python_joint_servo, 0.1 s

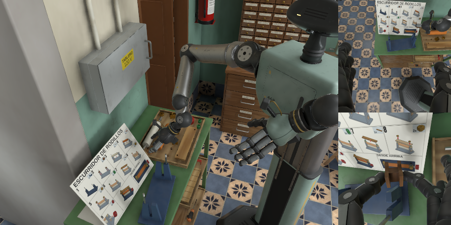R joints 35 74 -71 122 -31 -64 -120, 486 -400 198, 59 -32 -75, -67 -70 -23, 22, tips 0 -22 144, 23 78 145, 0 18 146, -23 79 145. L joints 103 62 -54 142 -70 17 -143, 414 88 621, 40 -62 -68, -85 -53 -2, 126, tips 0 76 145, 23 -74 147, 0 -74 147, -23 -74 147. Torso joints 942. Base. Camera 890 467 1195, -39 -67 -63, -85 53 -3
right.servo_j([0.615, 1.292, -1.239, 2.131, -0.533, -1.125, -2.091])
right.gripper.move(0.022)
right.move_thumb(0.000, -0.022, 0.144)
right.move_index(0.023, 0.078, 0.145)
right.move_middle(0.000, 0.018, 0.146)
right.move_ring(-0.023, 0.079, 0.145)
left.servo_j([1.798, 1.083, -0.947, 2.477, -1.230, 0.293, -2.489])
left.gripper.move(0.126)
left.move_thumb(0.000, 0.076, 0.145)
left.move_index(0.023, -0.074, 0.147)
left.move_middle(0.000, -0.074, 0.147)
left.move_ring(-0.023, -0.074, 0.147)
torso.move(0.942)
base.move(0.000, 0.000, 0.000)

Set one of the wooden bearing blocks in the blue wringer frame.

right.servo_j([0.673, 1.234, -1.399, 2.139, -0.258, -1.302, -2.299])
right.gripper.move(0.008)
right.move_thumb(0.000, -0.010, 0.141)
right.move_index(0.023, 0.077, 0.145)
right.move_middle(0.000, 0.002, 0.139)
left.servo_j([1.799, 1.083, -0.946, 2.478, -1.230, 0.293, -2.487])
base.move(0.000, 0.000, -0.001)
